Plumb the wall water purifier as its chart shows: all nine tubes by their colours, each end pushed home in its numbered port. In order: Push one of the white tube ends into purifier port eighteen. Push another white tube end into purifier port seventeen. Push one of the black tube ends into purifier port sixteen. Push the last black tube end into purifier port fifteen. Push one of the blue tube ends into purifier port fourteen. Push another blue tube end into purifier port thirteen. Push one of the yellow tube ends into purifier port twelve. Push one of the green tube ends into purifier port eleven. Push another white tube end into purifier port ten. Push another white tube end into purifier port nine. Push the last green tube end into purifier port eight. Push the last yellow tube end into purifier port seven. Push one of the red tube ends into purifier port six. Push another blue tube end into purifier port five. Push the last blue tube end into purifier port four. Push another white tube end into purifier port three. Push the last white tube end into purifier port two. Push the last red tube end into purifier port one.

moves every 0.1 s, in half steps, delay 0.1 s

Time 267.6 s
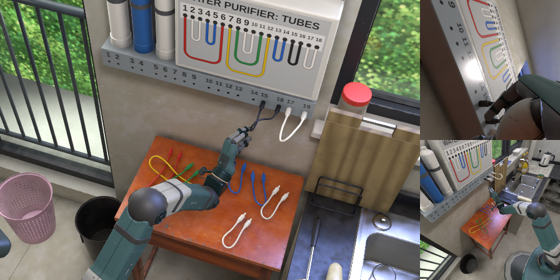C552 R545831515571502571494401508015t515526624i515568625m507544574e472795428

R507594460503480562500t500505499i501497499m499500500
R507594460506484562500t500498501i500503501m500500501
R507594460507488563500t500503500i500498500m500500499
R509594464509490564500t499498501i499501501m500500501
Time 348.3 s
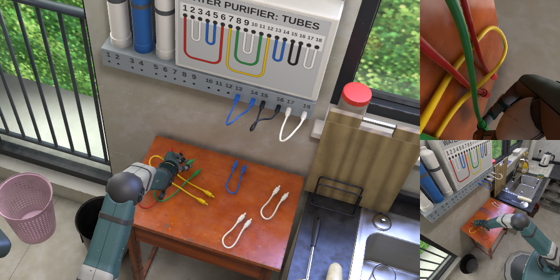C552 R498905545573558537452505587003t516534624i516559626m507545564e456804446

hold
hold
hold
hold
hold
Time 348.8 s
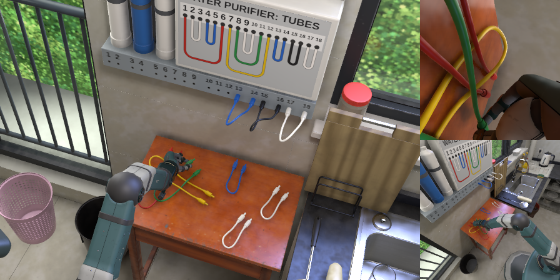C552 R498905545573558537452505587003t516534624i516559626m507545564e456804446

hold
hold
hold
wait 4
R500498497500498497500
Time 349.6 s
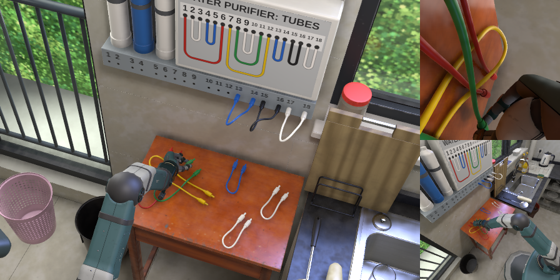C552 R498905545573558537452505587003t516534624i516559626m507545564e456804446

R498496496499496494500t500508498i501492497
R498490493500496493500
R498486489502498494500m500500499
R496478482504498495500
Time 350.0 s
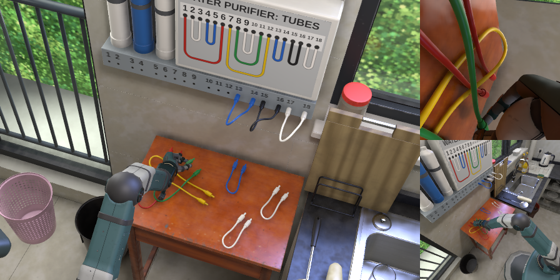C552 R498904544574555538450507586003t516534624i516559625m507545564e456803446

R495468476505498494500
R495458466506496489500
R496448459507496488500
R496436449510498487500
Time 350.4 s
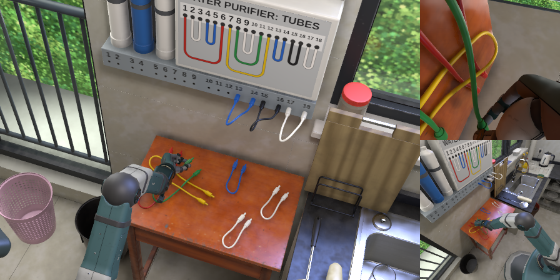C552 R496896538576549542449507586003t516534624i516559625m507545563e455798441

R495426441512498487500t500509497i501491497
R498420433514500485500
R502414428514500485500t501511497i502489497
R510412424514502485500t501513496i502487496
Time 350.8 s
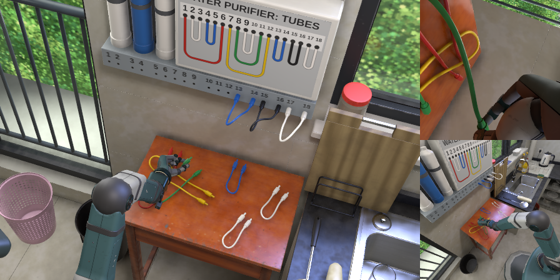C552 R495878524580536547448504586003t516534624i516559625m507545563e450784426

R515412424512506487500t501514496i502485495
R523418427511508488500t501516495i503483494
R529422432511510488500t501517494i503482493
R536432439509510492500
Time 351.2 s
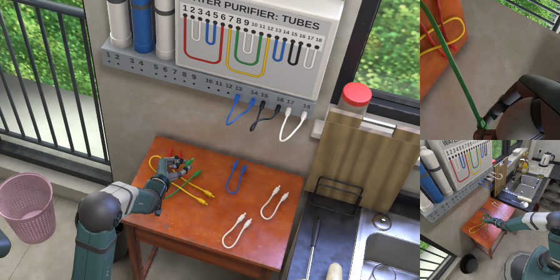C552 R497863511585526546451502587002t516535624i516559626m507545563e447777413

R538442446508512493500
R538454456506510495500
R538462463505510494500t500511496i502487495
R533472473504508495500t499507498i501491497
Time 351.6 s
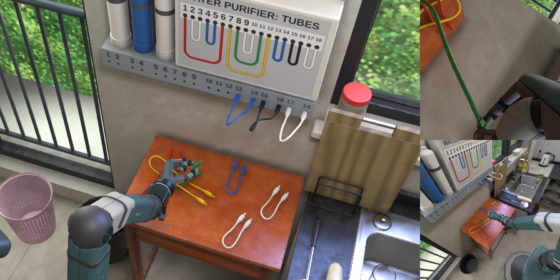C552 R504851501589520542458499591002t517535624i516559626m507545563e443773401

R530478480502508497500
R525486487
R519492492500504500500
R512496494
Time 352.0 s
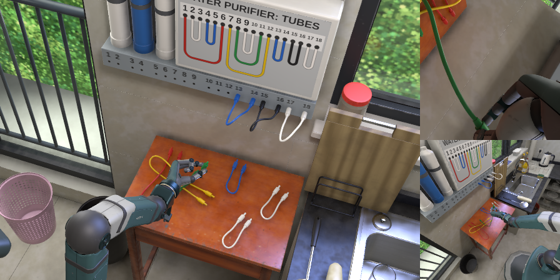C552 R509847497591518538462499592003t516534624i516559626m507545563e442772397

R507498498500502500500
hold
hold
hold
hold
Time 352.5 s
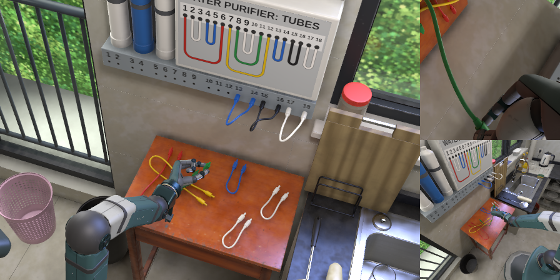C552 R510847496591518537463499593003t516534624i516559626m507545563e442772397

hold
hold
hold
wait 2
R501498498500500497500
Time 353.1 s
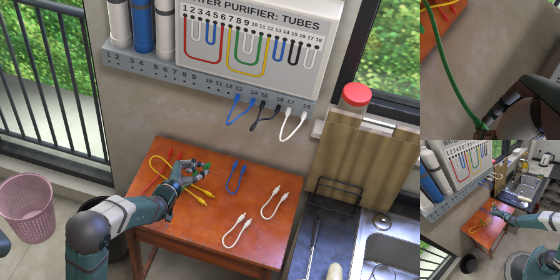C552 R510847496591518537463499593003t516534624i516559626m507545563e442772397

R502498494
R504496491500502497500
R510492487
R516488482500504497500
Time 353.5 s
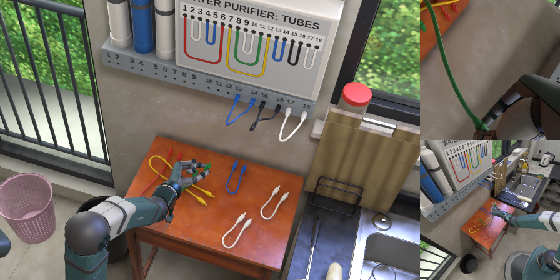C552 R511846495592516536463499593003t516534624i516559626m507545563e442772396

R523486477500506497500
R532484471501508496500
R541482466499510494500
R549482462498512493500
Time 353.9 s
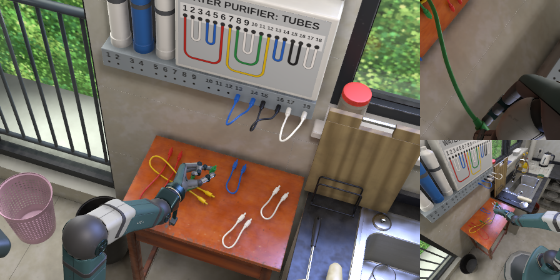C552 R516843490594514532468500595003t516534624i516559626m507545563e441772393

R555480461499514492500
R559482462499514492500
R561484463498514493500
R557486468496514492500
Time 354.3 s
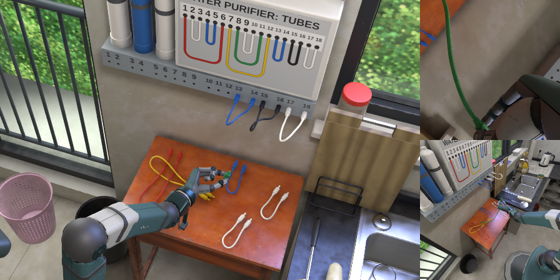C552 R527839482597509523477503597003t516534624i516559626m507545563e441771391

R553488473495512494500
R546494479496510495500
R536496485498508496500
R526498489
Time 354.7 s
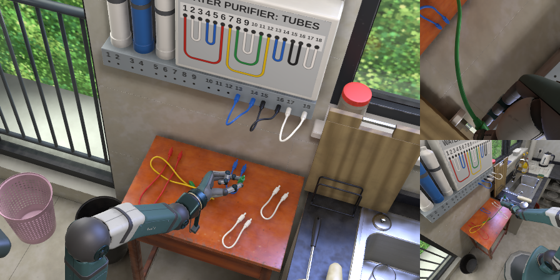C552 R537837477599505516484506598003t516534624i516559626m507545563e443771392

R520498493498504499500
hold
R507500498
hold
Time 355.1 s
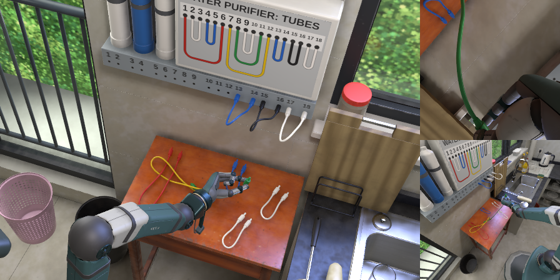C552 R540837476599505514486507599003t516534624i516559626m507545563e444772393

hold
hold
R517502488497504498500i501492498
R537508475494508498500
R554518465490512497500
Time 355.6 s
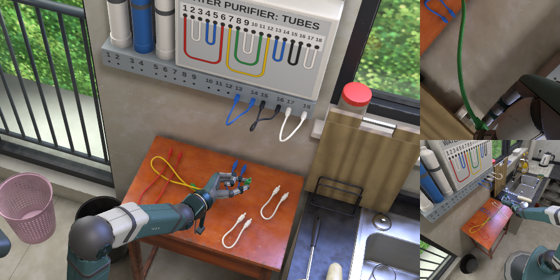C552 R542837474599504512488509599003t516534624i516559626m507545563e445772393

R562526464486512499500
R567538471478512499500
R570554480470508500500t500510497i502490496
R563570503462502501500t500511496i502488495
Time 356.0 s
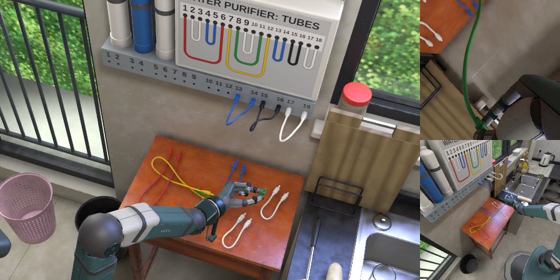C552 R553842468600504504495518598003t516534624i516559626m507545563e451773396

R552580524456494505500t500513495i502486495
R535588549451486505500t501515495i503485495
R521592569447478507500t501517494i503484494
R510594583445472506500t501517494i503482493
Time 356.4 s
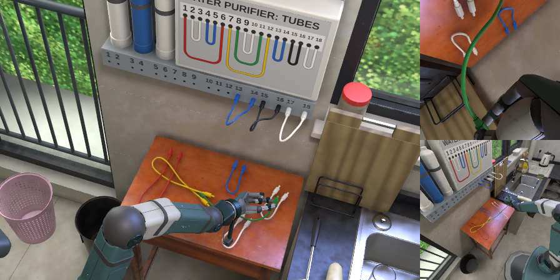C552 R565861474599509507489551586002t516535624i516558626m507545563e466781408

R502592590447468507500
R497588593447466507500
R494582594448464509500
R493574592451462508500
